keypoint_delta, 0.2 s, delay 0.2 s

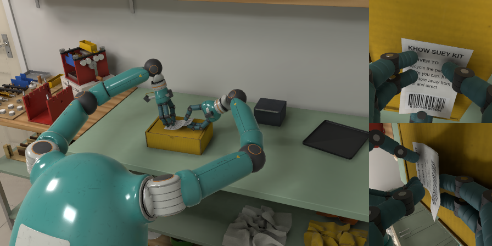R -37 837 1485, -80 53 30, 49 85 -19, 12, tips 0 -15 145, 12 15 146, -12 15 147. L -111 849 1514, 24 96 -16, 29 9 95, 25, tips 0 21 145, 12 -21 146, -12 -21 146. Base. Camera 942, -3 49 87, 100 7 0

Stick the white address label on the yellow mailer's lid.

R527486489499495503503503501t500499501i500503501m500499500 L501508501499501502496499492t500506502i500500500m500500500 B500500500
